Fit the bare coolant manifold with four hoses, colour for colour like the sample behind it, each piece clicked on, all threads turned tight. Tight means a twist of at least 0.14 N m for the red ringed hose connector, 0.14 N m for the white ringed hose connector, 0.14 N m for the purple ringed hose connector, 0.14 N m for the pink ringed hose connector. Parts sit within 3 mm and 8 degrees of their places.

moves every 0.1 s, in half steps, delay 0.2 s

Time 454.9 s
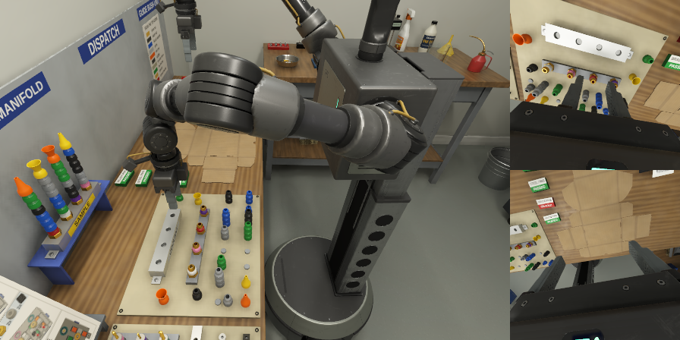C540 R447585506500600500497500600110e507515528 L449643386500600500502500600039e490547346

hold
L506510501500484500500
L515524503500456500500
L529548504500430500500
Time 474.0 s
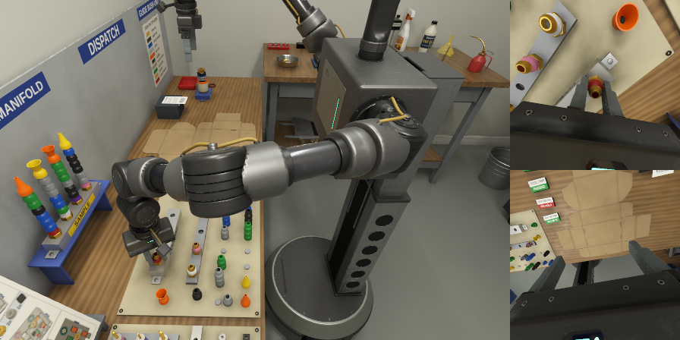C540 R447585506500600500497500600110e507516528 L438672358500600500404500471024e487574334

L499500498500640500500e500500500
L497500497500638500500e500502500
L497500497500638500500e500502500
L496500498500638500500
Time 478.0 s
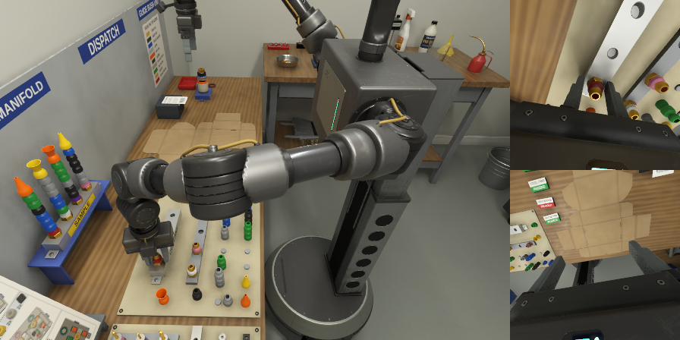C540 R447585505500600500497500600110e507516528 L438673358500600501590500544036e488577332

L502500499500360500500e503518495
L500500500500362500500e500508497
L500500500500362500500e501496504
L501498502500362500500
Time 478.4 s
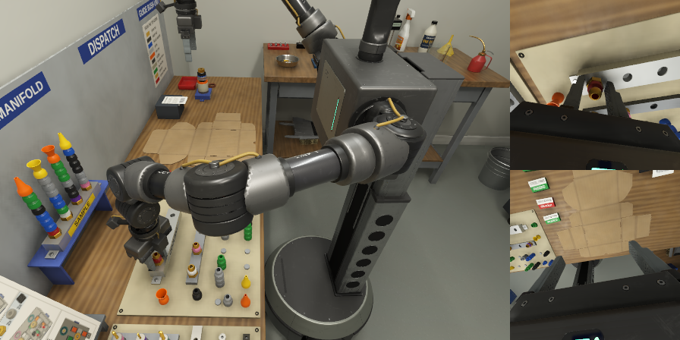C540 R447585506500600500497500600110e507516528 L438673358500600500522500598036e488581331

L501498502500360500500e498498501
Re502502499 L500500500500362500500e500498503
L497500500500372500500e498496504
L500502500500416500500
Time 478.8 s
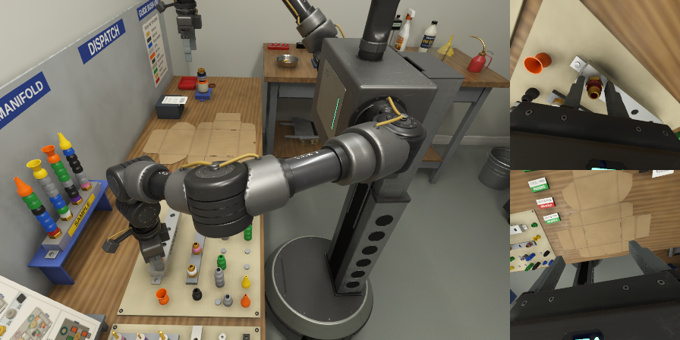C540 R447585506500600500497500600110e507515529 L438673358500600500437500578036e488581331

L500496500500462500482
hold
hold
hold
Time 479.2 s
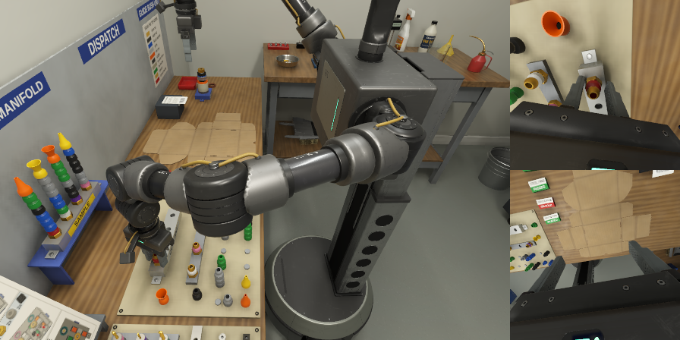C540 R447585506500600500497500600110e507516528 L438673358500600500408500539025e488581331

L498500501500510500500
L498500501500548500492
L498500501500590500500
L498500501500616500500e498470507
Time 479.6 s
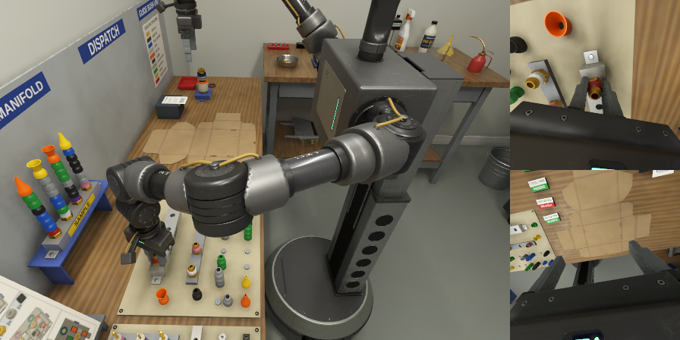C540 R447585505500600500497500600110e507516528 L438673358500600500410500543024e488581331

L498500501500624500500
L498500501500624500500
L498500501500624500500
L500500500500622500500e498486507
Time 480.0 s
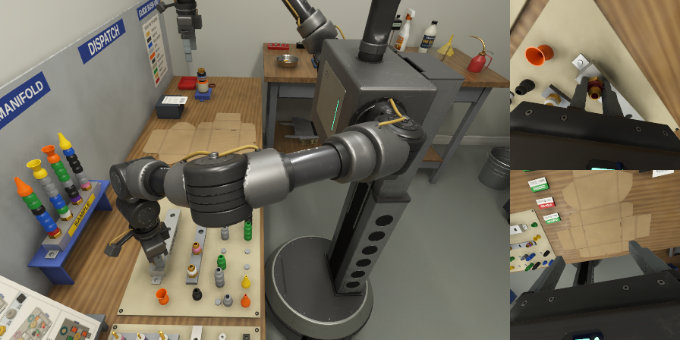C540 R447585506500600500497500600110e507516527 L438673358500600500461500592024e488576333

L500500500500622500500e498496504
L500500500500624500500
L500500500500624500500e500500500
L500500500500624500500e500500500
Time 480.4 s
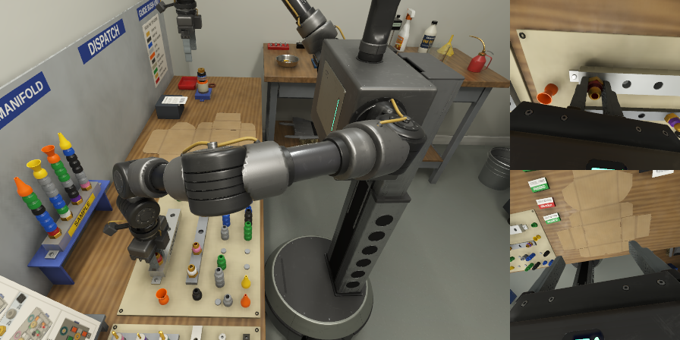C540 R447585506500600500497500600110e507516528 L438673358500600500539500592024e487574334

L500500500500620500500e500510497
L499500498500608500500
L499500498500592500500e500506497
L499500498500576500500
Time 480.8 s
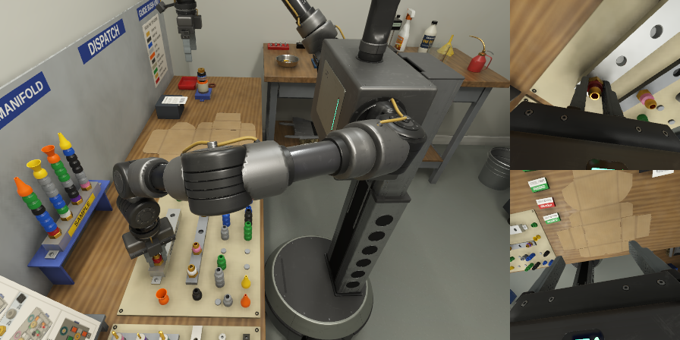C540 R447585506500600500497500600110e507516528 L438673358500600500593500537024e487574333

L497500500500562500500
L497500500500548500500
L497500500500536500500
L497500500500522500500
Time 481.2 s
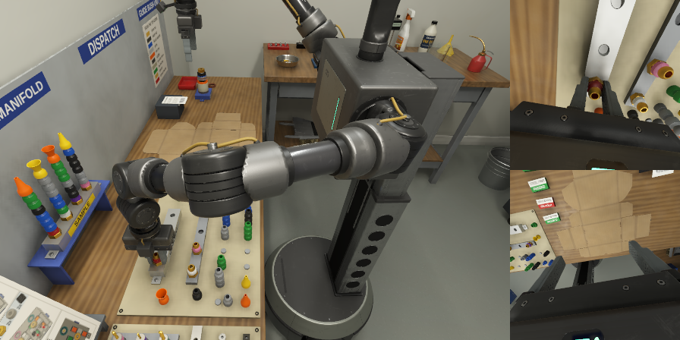C540 R447585506500600500497500600110e507516528 L438673358500600500600500491024e487574334

hold
hold
L500500500500500500500
hold
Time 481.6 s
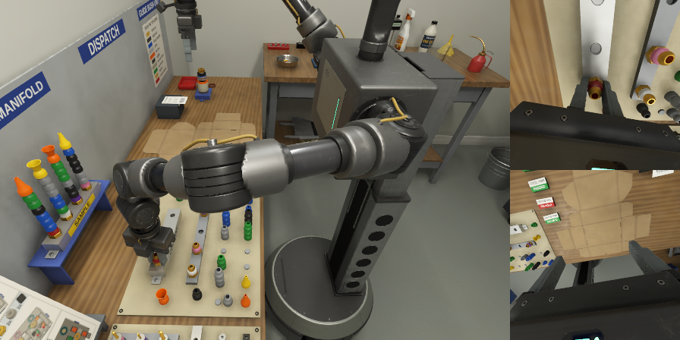C540 R447585506500600500497500600110e507516528 L438673358500600500598500479024e487573334

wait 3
L500500500500500500512
hold
hold
L500500500
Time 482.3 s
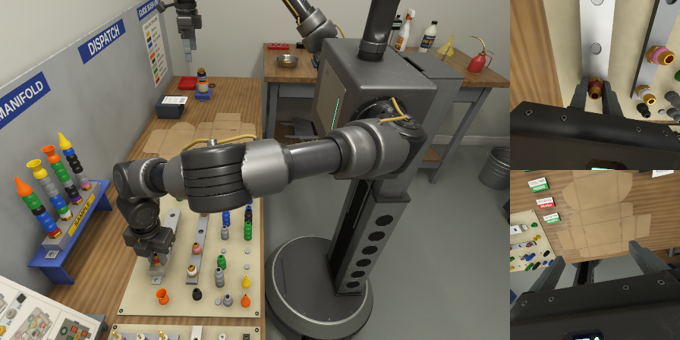C540 R447585506500600500497500600110e507516528 L438673358500600500598500479034e487573334

L500492500
L500478500
L500456500498484501500
L502432499498446501500
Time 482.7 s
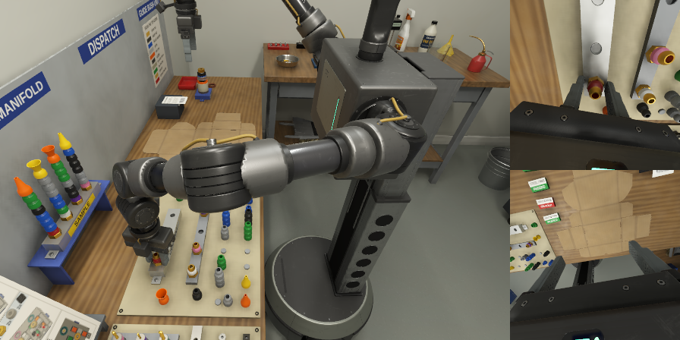C540 R447585506500600500497500600110e507516528 L438672358500600500598500479036e487572334

L515432496500412500503
L542456488500394500500
L567488484502390499500
L581512479500390500500
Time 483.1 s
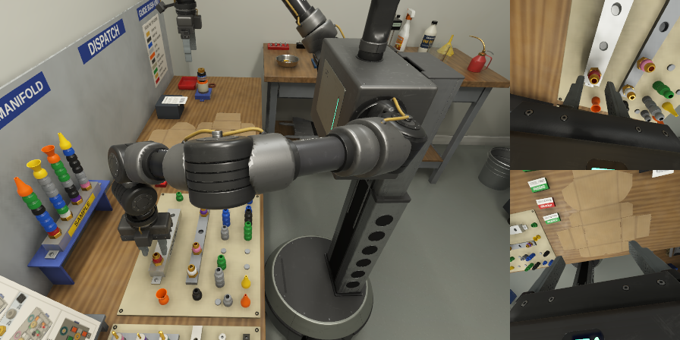C540 R447585506500600500497500600110e507516528 L441660358500600500597500524039e491568329

L581522479500390500500
L574522483500390500500e535518448
L559518487502390499500e527500464
L542512491502390499500
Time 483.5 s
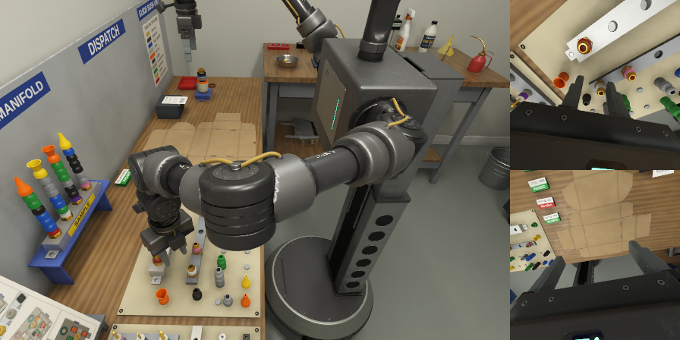C540 R447585505500600500497500600110e507516528 L456663354499600500558501582039e498572316

L527508495502406499500
L513504497500444500500
hold
hold
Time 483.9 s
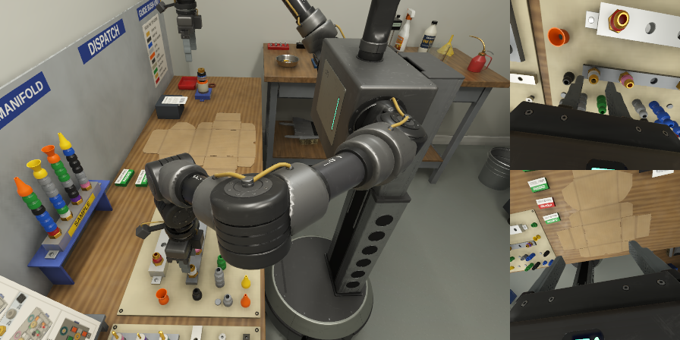C540 R447585506500600500497500600110e507516528 L462665352499600500503500600039e501573312

hold
L501524502
L503548500
L503564497
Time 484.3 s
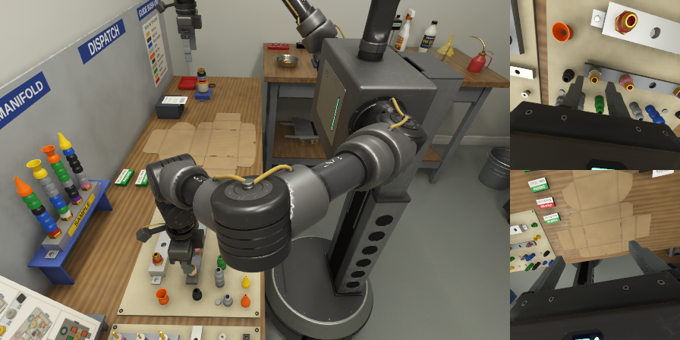C540 R447585506500600500497500600110e507516528 L462666352499600500502500600039e501573312

L499556498
L500538500
L501520502500500500500
L501506502
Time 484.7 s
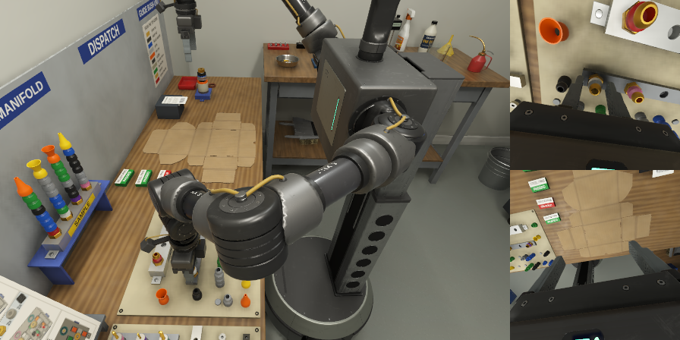C540 R447585505500600500497500600110e507516528 L462677352500600500502500600039e500580313

hold
hold
L499500498500500500479
hold
hold
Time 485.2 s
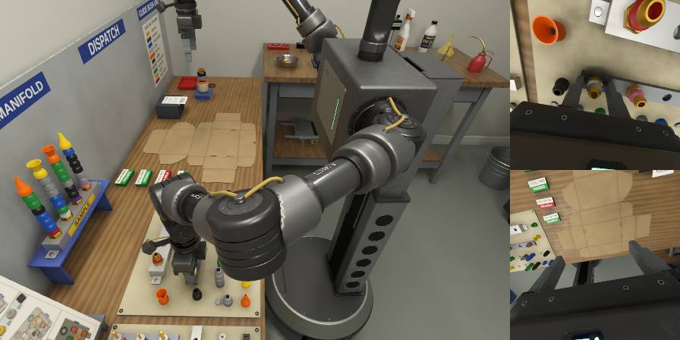C540 R447585506500600500497500600110e507516528 L462677352500600500502500600039e499581313

hold
hold
hold
L501500502500500500492
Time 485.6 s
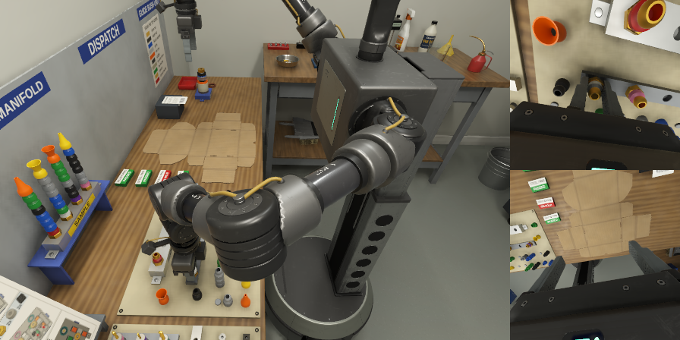C540 R447585506500600500497500600110e507516528 L462677352500600500502500600024e499581313

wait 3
L500490500
L500478500500494500500
L498460501500468500500
L494450505500438500500e503472497
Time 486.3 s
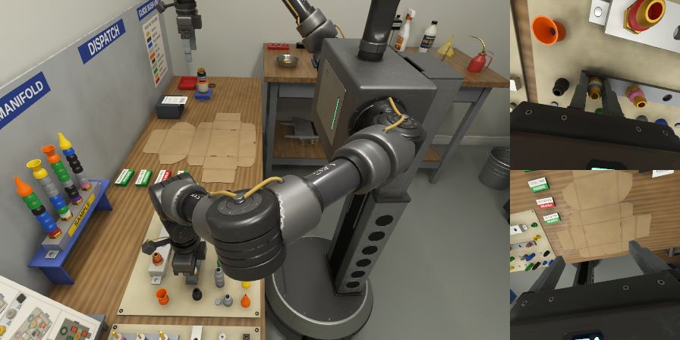C540 R447585506500600500497500600110e507516528 L462677352500600500501500600024e500580313

L482448515500404500500e490470516
L468456527500382500500e479470531
L457470536500370500500e470472543
L452480540500368500500e465482552
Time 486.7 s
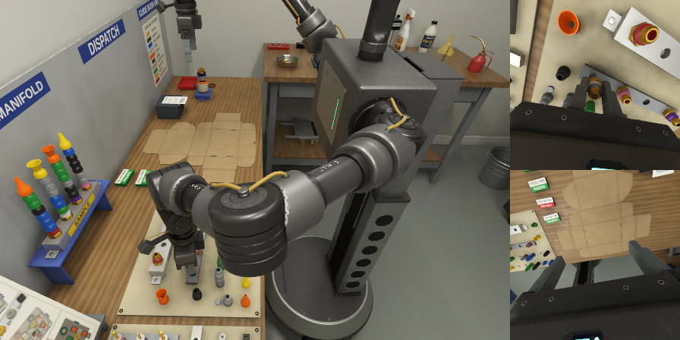C540 R447585505500600500497500600110e507515528 L460668354500600500458500591024e498575315

L451484541500368500500e467490551
L451484541500366500500e466488557
L452484540500366500500e468492558
L451484541500368500500e470488558
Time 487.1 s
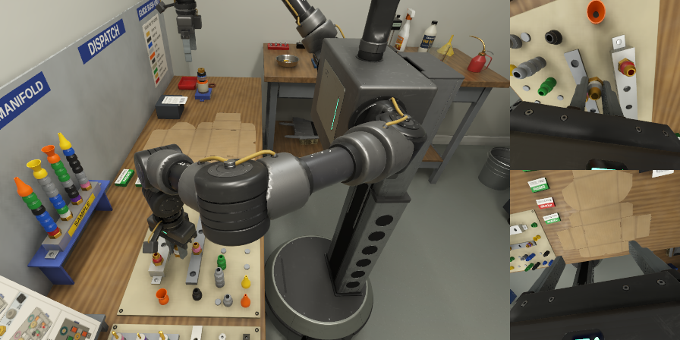C540 R447585506500600500497500600110e507516528 L451664361500600500404500528024e492572325

L452490542500368500500e470504558
L452498540500366500500e472504560
L466516528500366500500e481518539
L482530515500366503500e488526523
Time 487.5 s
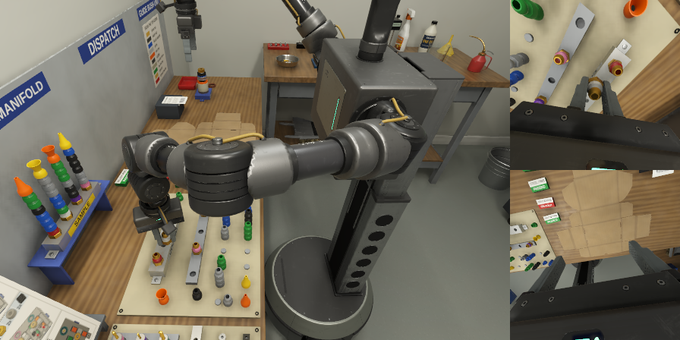C540 R447585506500600500497500600110e507516528 L442662369500600500416500446024e487572336

L495532504498366501500e495528504
L498522501500374500500e497524500
L500512500500414500500
L500504500500460500500
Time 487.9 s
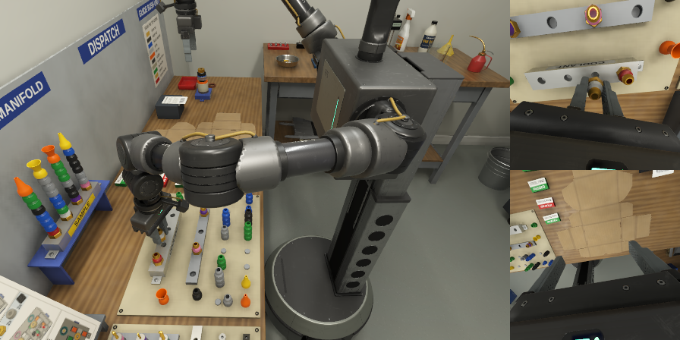C540 R447585506500600500497500600110e507516528 L438667372500600500487500401024e485576339

hold
hold
hold
hold
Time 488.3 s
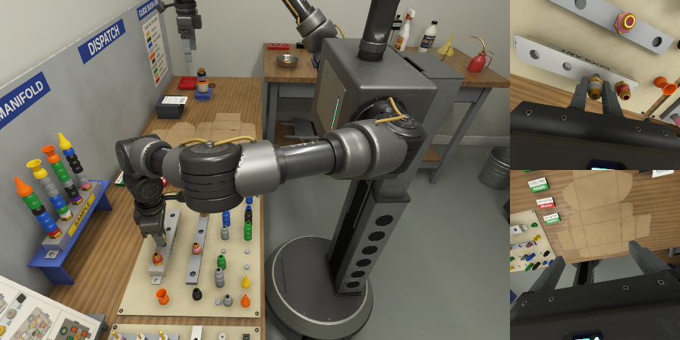C540 R447585506500600500497500600110e507516528 L438668372500600500514500401024e485577339

L503514500
L506526501
L506528501500498500500
L502516499501506502500
L500506500500550500500
